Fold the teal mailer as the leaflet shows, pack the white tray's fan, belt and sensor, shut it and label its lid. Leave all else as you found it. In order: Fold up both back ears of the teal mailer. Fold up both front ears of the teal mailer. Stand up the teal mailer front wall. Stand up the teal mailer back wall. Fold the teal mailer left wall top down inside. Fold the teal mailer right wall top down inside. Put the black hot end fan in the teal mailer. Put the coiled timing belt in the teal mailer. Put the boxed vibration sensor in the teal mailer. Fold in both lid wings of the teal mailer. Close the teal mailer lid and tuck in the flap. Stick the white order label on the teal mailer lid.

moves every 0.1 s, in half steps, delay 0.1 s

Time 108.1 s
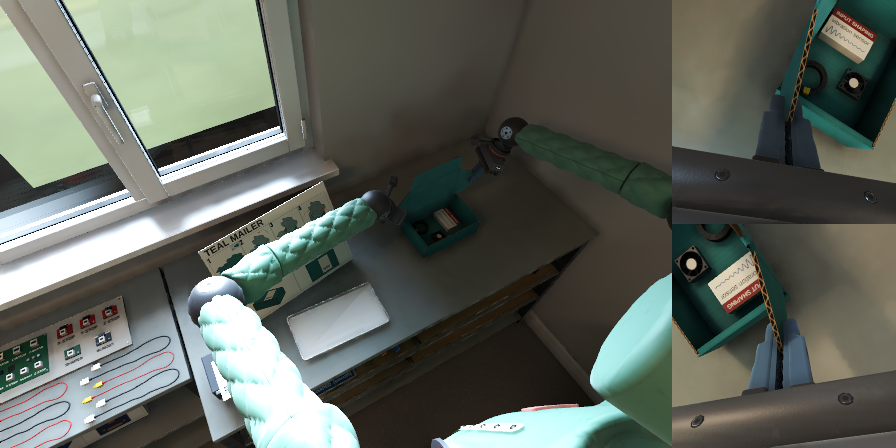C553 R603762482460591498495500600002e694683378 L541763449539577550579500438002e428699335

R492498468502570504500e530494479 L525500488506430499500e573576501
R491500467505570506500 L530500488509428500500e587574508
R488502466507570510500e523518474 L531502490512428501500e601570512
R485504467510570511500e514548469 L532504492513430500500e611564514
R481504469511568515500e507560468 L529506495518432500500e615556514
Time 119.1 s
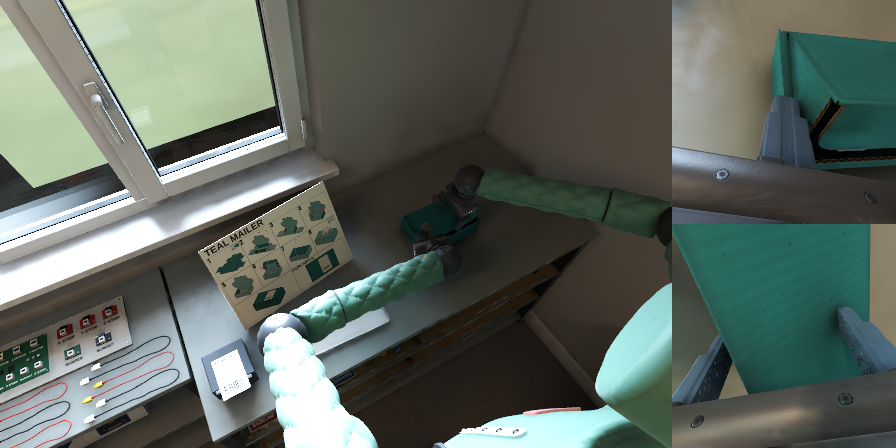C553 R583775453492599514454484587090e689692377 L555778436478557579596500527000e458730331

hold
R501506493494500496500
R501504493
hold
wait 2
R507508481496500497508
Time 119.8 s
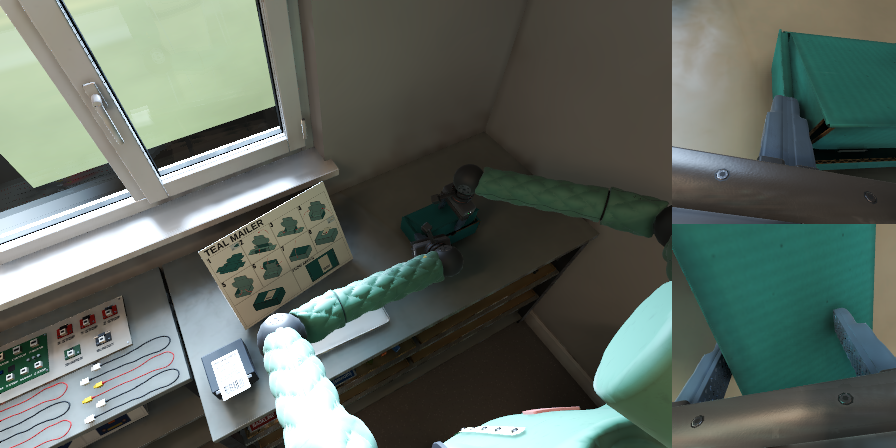C553 R583776453494599512454487588082e689692378 L555778436478557579596499527000e458730331

R513512472496502495510
R511516473491502495500
R506514484486500493500
R500512491483498492500
R499510494485500492500
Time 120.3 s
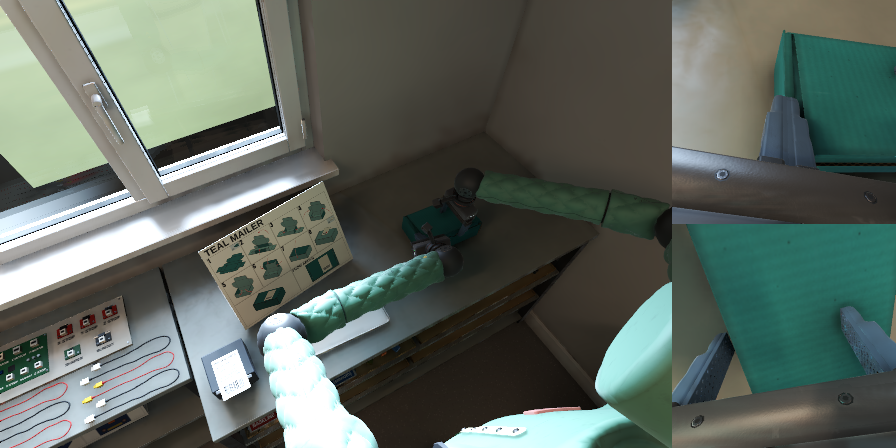C553 R585779449497600506455493589093e689693377 L555778436478557579596499527000e458730331

R499510494490500494500
R498510496
R500506496
L497508499
hold
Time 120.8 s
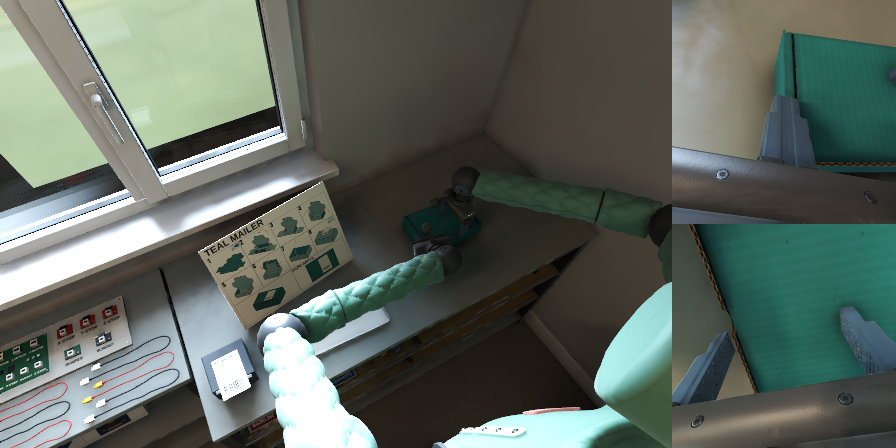C553 R585780449499600502455498589092e686693378 L555778436478557579596499527000e458730331

hold
R500494496 L495480498498500501524e499490512
R500482496e492492511 L486454489497500504500e486480513
R501464497497504499500 L457446456497502512500e455474499
R503450501497510499500 L427460415498506523500e425474478
R508460507500524500500 L405476388497508532500e406474465
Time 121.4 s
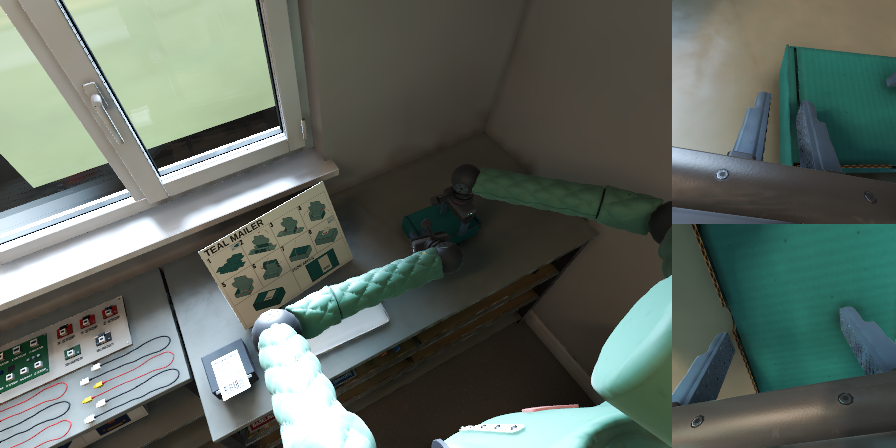C553 R585777450500600501455499590092e687691379 L551771434477558578596503526024e453727331

R512476516500536500460 L398484382496510535500e406474460
R518488525500542500460 L396490381496510537500e406470456
R519494526500542500460 L397492385496508537500e412468453
R520498524500542500500 L397492385496508537500e414466450
R520496524500544500500 L395492379496508537500e412462444
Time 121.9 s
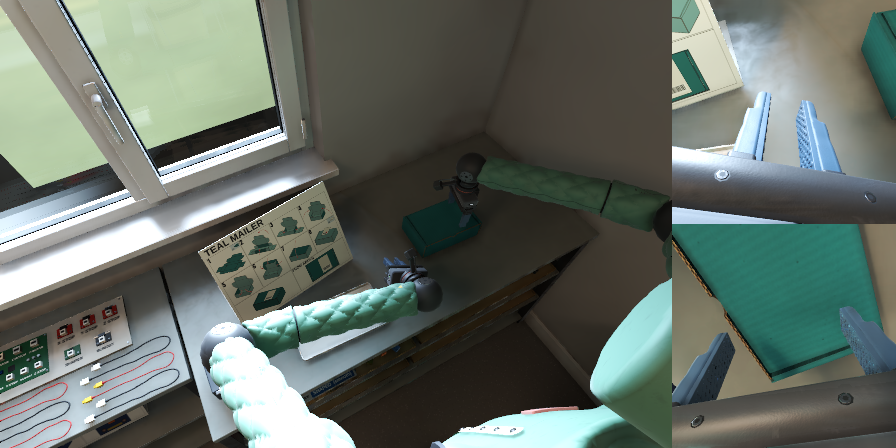C553 R589771454500600501484499599092e688690379 L527767404467552579593533517024e428720320

R518492525500544500500 L398490382495508536500e417460442
R518492525500544500500 L395488379496508537500e417458435
R517494523500542500461 L396490383496508535500e422458433
R517494523500542500500 L396492381495508536500e422454428
R518494525500542500500 L396490381496508537500e427452424
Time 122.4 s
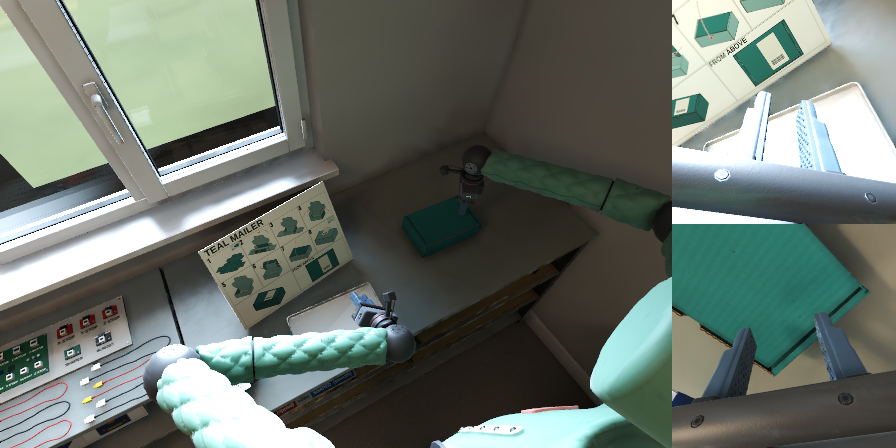C553 R594771461500600500523500597052e688690379 L501765374459543580579561507024e405709303

R518494525502544499500 L395490379496508537500e428448417
R518494525502544499500 L395492379496510537500e430444411
R518492525500544500500 L397490380497510537500e433444404
R518492525500542500500 L397490380497508537500e435442396
R520494524500542500500 L397490380496508535500e443438388
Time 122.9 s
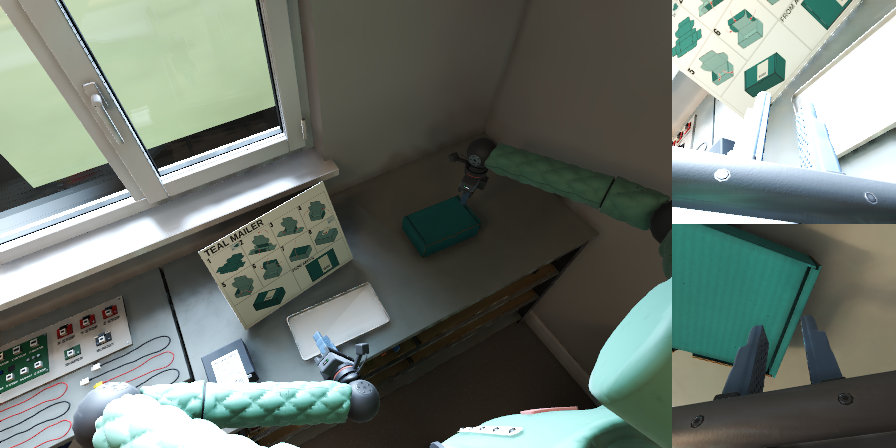C553 R599770468500600500559500581030e687691379 L475763343454533582555583498024e387696280

R519494522500542500500 L399490384495508536500e447432383
R520494524500542500500 L399490384495508536500e455430375
R517494523502538499500 L399490384497508537500e460426368
R516496519502532499500 L402492389496510535500e472424361
R510496513500524500500 L400498414496508533500e484430357
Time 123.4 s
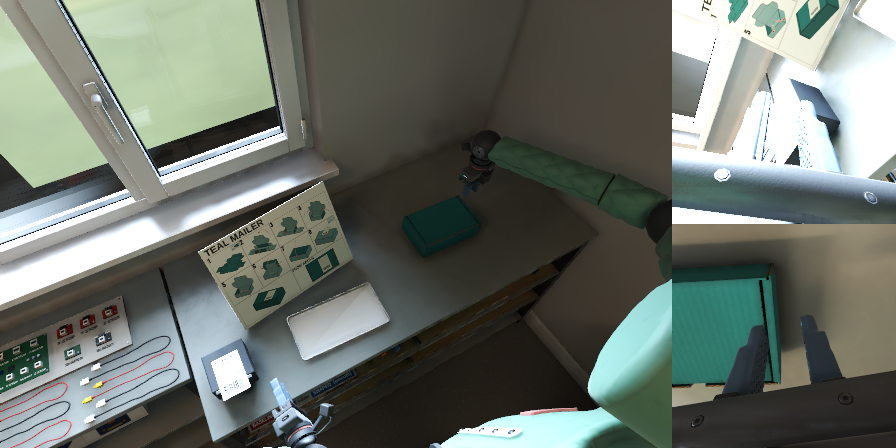C553 R603769475500600500584500554030e685692380 L449761313452521585526596491024e374678246

R508496507500518500500 L407504453497506526500e494444375
R506498504 L427510495499504516500e500468425
L460510528e501494479
L487504528e502506504
L497500512
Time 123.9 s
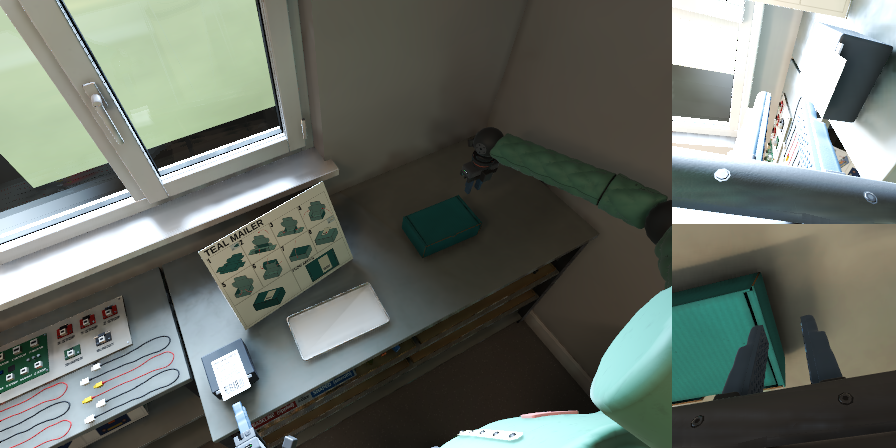C553 R605768477500600500591500542030e685692380 L429762303453514587507599488024e372666221

hold
hold
hold
hold
R504500500 L504498500
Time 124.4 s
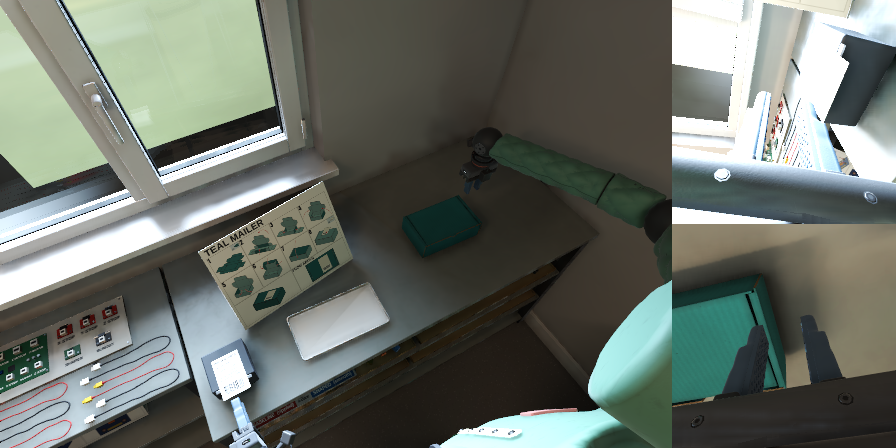C553 R605768477500600500591500542030e685692380 L428762305453514587507599488024e372666220

L507500501
R504498500
hold
hold
hold
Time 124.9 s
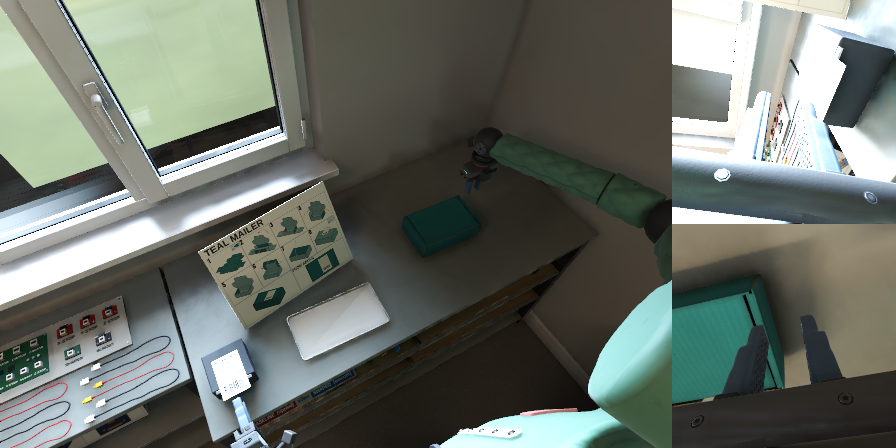C553 R605769477500600500591500542030e685692380 L428763305453514587507599488024e372667221

L499520503501500502500e501520513
L494546507e503536521
L491562513e505546535
L488562517498500501500e506542541
L484544527
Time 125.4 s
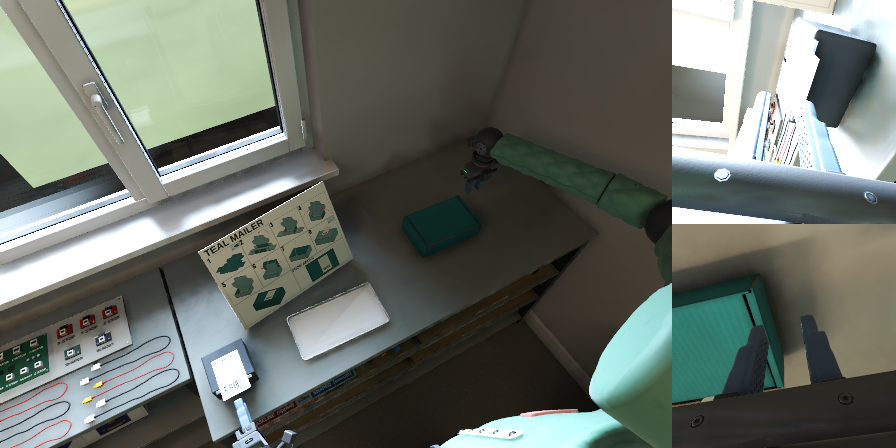C553 R605769477500600500591500542030e685692380 L427773307453514587507599488024e373673225

L482524533
L481508535
R503498496 L486502531
L491498519
hold
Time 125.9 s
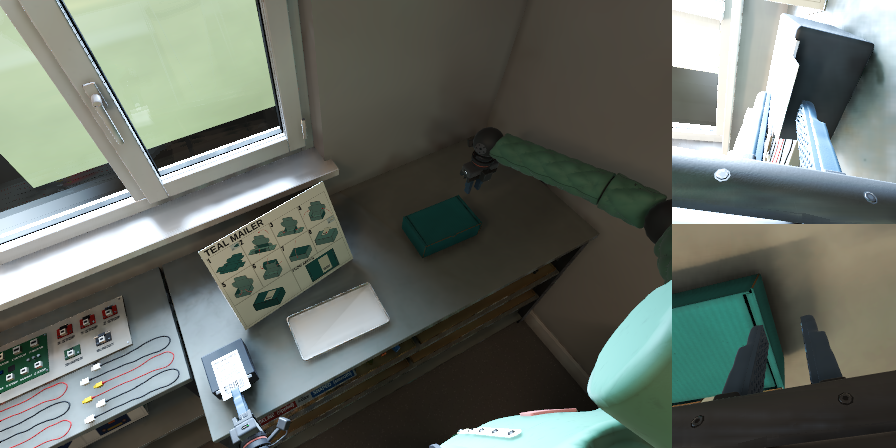C553 R605769477500600500591500542030e685692380 L422778315453514587506599487024e374676230

L502496499
L502496499501500502476
hold
hold
hold
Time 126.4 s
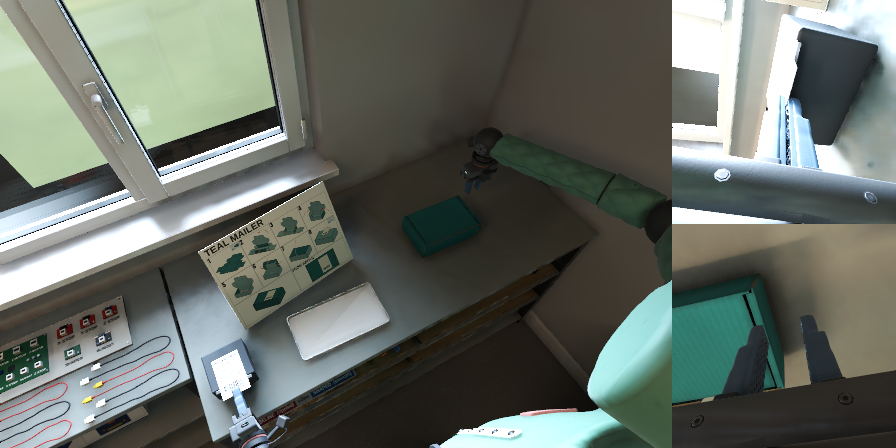C553 R605769477500600500591500542030e685692380 L422778316453513587506599488001e374676230

hold
hold
L503480496
L504456494
L506434490
L508426489
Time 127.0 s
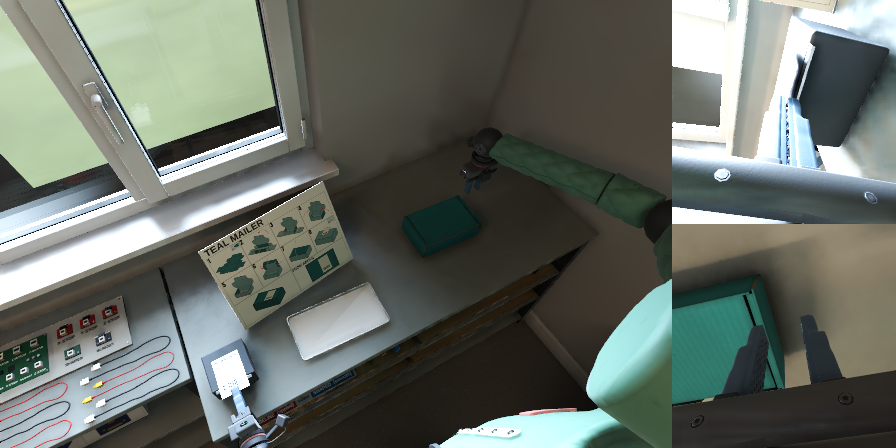C553 R605769477500600500591500542030e685692380 L422774316453514587506599488000e373674227

L515426499
L531432514e496478495
L559456541500502500500e498514543
L586480566
L605496583
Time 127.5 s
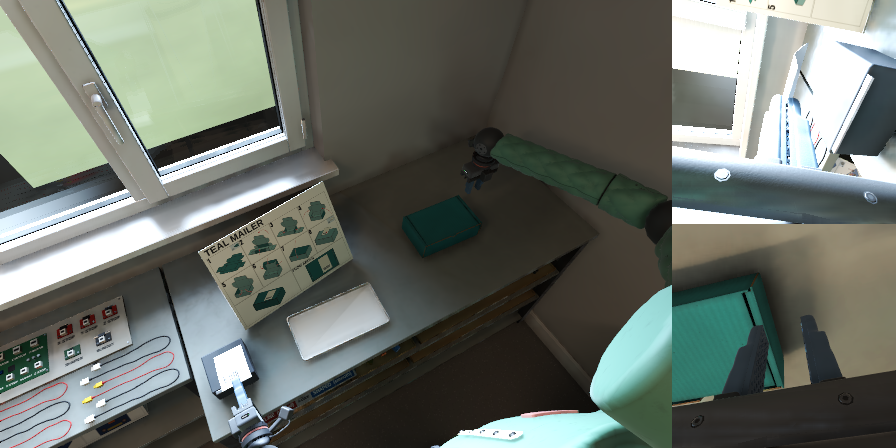C553 R606768477500600500591500542030e685692380 L428758318453514587506599487000e372667223

L611500585e522590631
L614502583502502499500e533590637
L615500585e543586639
L616502587e553584636
L614500588e561578635
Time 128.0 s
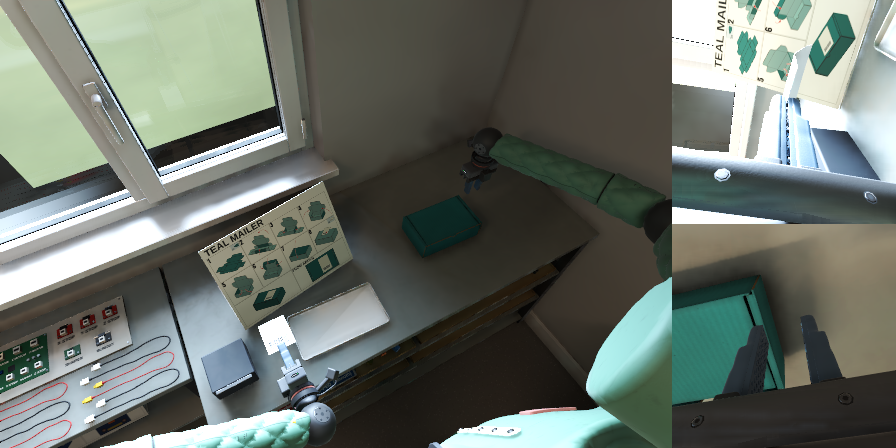C553 R605769477500600500591500542030e685692380 L456758341454514588506599488000e378689255

L611502585500502500500e568570625
L613502586e575566622
L613502586e581560617
L613502586500502500500e588556613
L612502587e590548606
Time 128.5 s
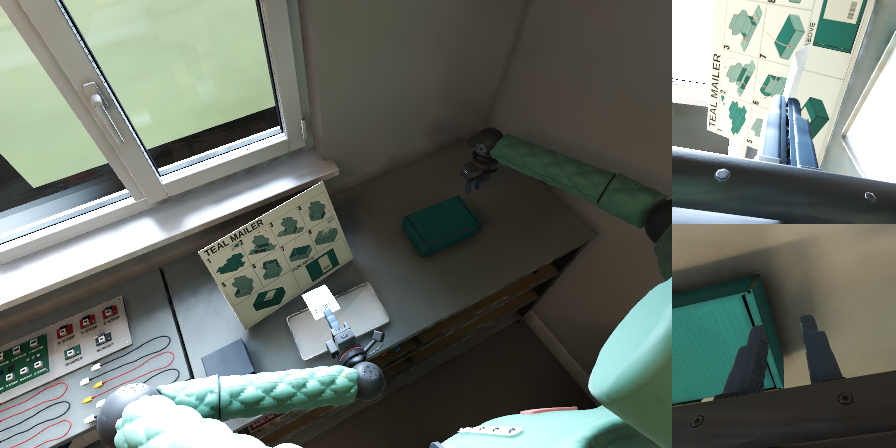C553 R606769477500600500591500542030e685692380 L485759365455514588506599488000e396708287

L610504583e592544598
L611502585500502500500e597538594
L611502585e599534588
L611502585e604528584
L610502583e605526577
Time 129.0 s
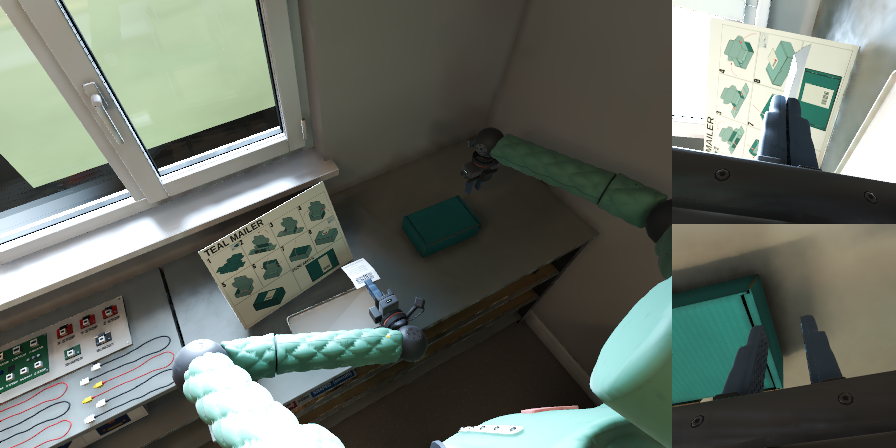C553 R606769477500600500591500542030e685692380 L514761388455514589505599488000e420719313

L611500585499502498500e607520571
L608502584e608518566
L608500584500504500500e610512561
L608502584e616510558
L612500587e621506556
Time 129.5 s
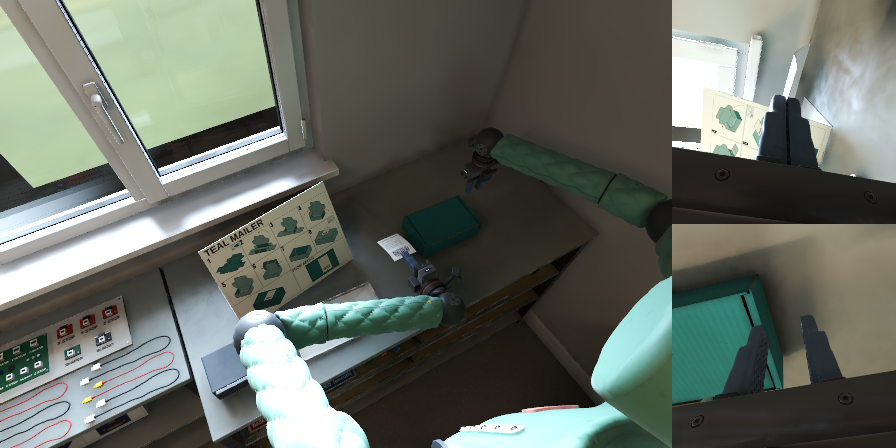C553 R606769477500600500591500542030e685692380 L542762411456514589506599487000e448724331

L608502584e622504549
L609502586e627500544
L603502582e625496536
L597500576500504500500e623494531
L590500568e613492524
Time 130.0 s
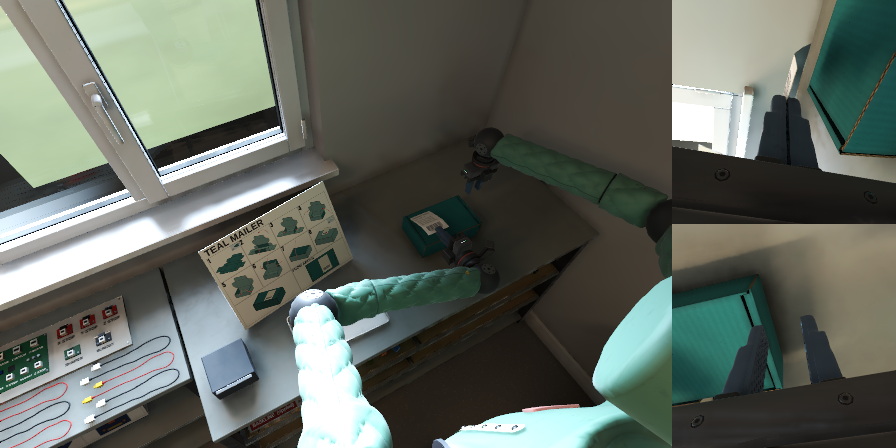C553 R606769477500600500591500542030e685692380 L571763435457514589505599487000e479725344

L568500554e594492518
L546498536e571494511
L521498517
hold
hold
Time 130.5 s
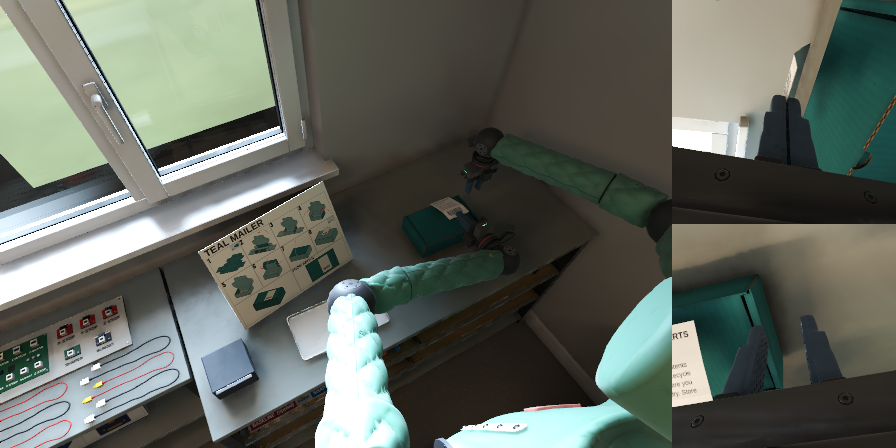C553 R606769477500600500591500542030e685692380 L587764448458514590505599487000e499723348

hold
hold
hold
L497496499
L495496498
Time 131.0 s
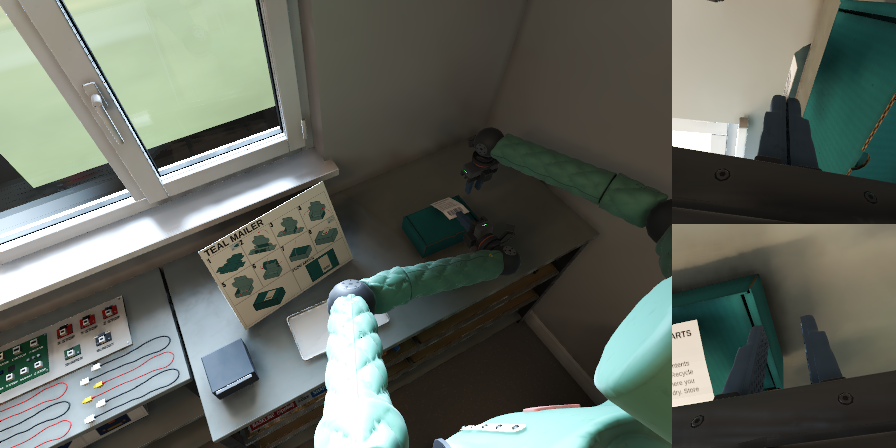C553 R606769477500600500591500542030e685692380 L587764448458514590505599487000e499723348

hold
hold
hold
R474498488 L500518496
R447502476 L501540493501500497500
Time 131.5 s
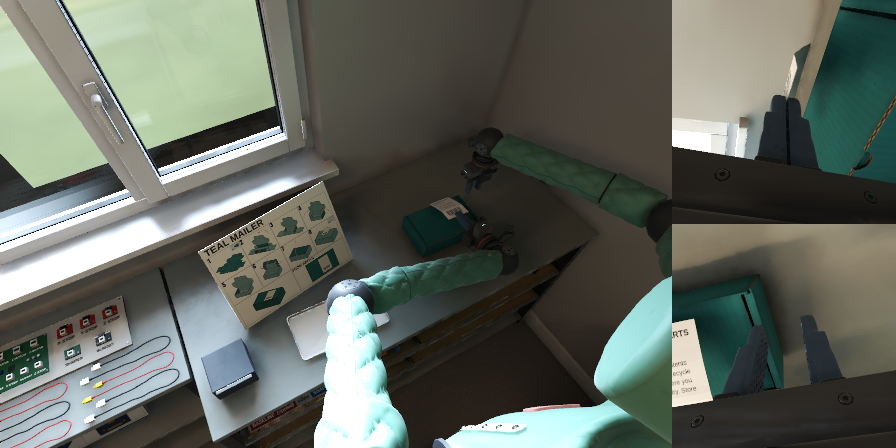C553 R606769477500600500591500542030e685692380 L587764448458514590505599487000e498723348

R419506465 L502546490
R405508458 L502536490
R401512454e444524517 L502528490
R407516457e443526516 L502522490
R441526473e454524511 L501510493
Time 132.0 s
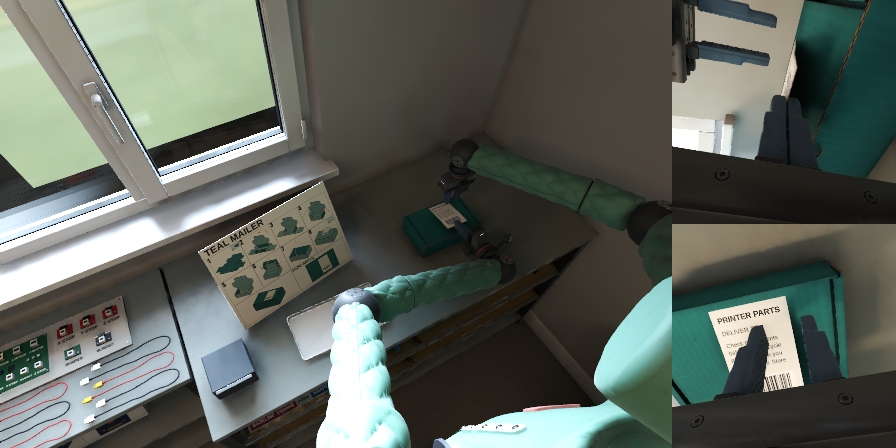C553 R584772468500600500591500542030e677696382 L588775446458514590506599487000e501728344

R474538486e467522505
R496532495e477518502
R499520498 L501496497500500500510
R499508498 L499492498
L498488496
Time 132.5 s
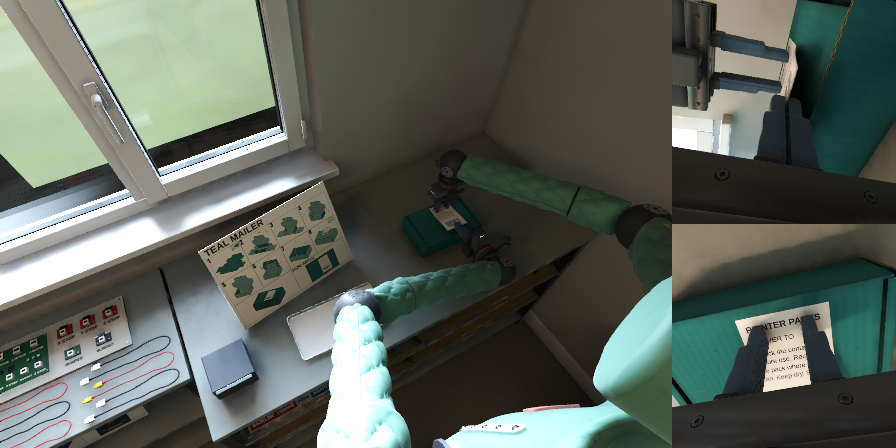C553 R579779465500600500591500542030e672700383 L588776446458514590506599487010e502728344

hold
L501494493
L508492474e509498500
L515486456500500500540e505502497
L508480437e489506494
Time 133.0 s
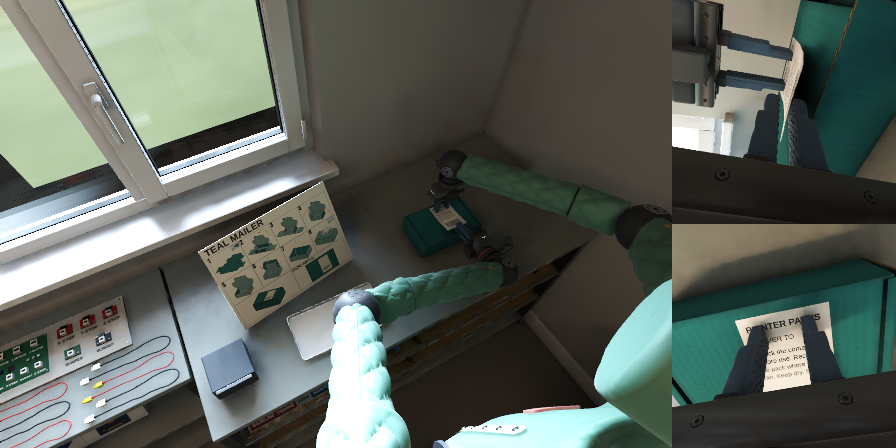C553 R579779465500600500591500542030e672700383 L589774443458514590506599487010e502728344

L488474428
L458466425
R496502497 L436460429
R496490497 L420458429e409494490
R499476494 L421458431e412490491
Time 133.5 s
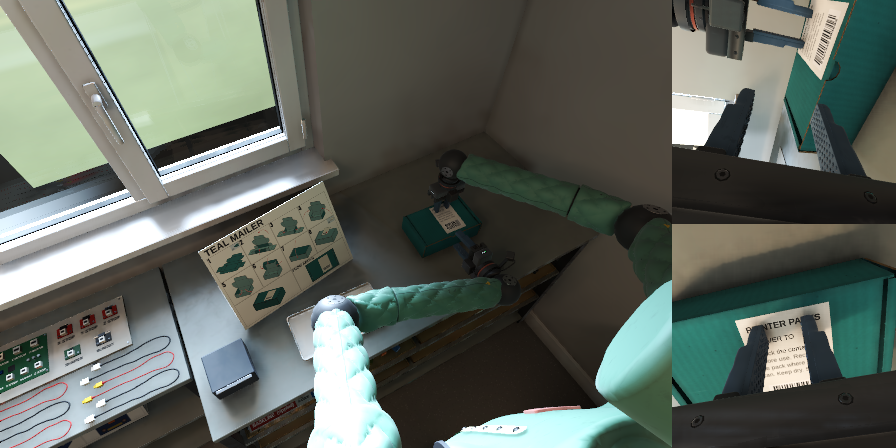C553 R579779465500600500591500542030e672700383 L581767424459514590506599487050e489730341

R510476475 L436464444
R521488455 L455472455
R519512460 L477482475
R508524483 L492492488
R498520496
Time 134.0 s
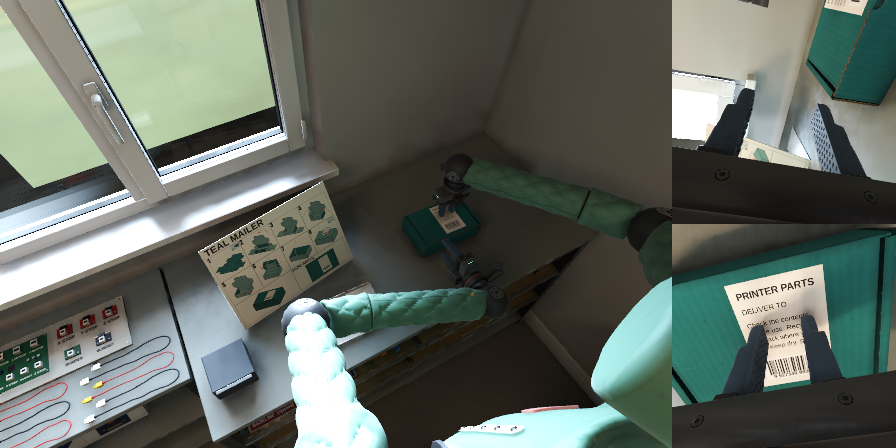C553 R582778459500600500591500542030e679699380 L570760414459514590506599487050e472728339

R496504502
R497490499
R501476493 L497498499
R510476473
R518488454
